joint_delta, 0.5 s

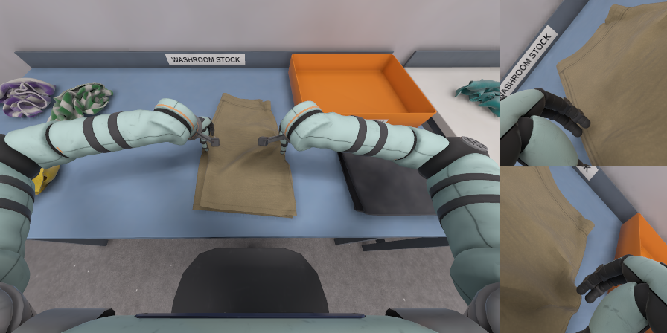R joints 70 47 -58 124 79 -121 127, 491 -99 861, 0 0 -100, 100 -9 0, 48, tips 13 9 105, 18 69 106, 3 70 105. L joints 71 58 -62 123 71 -96 105, 507 132 852, 0 0 -100, -100 9 0, 48, tips 13 -9 105, 18 -70 105, 3 -69 105. Torso joints 176. Base. Head 0 49. Camera 179 0 1274, 48 0 -87, 0 -100 0

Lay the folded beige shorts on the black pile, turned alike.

R479467476476444518496501t500499500i500500500m500500500 L481480490480461515494501t500500500i500500500 B500500500
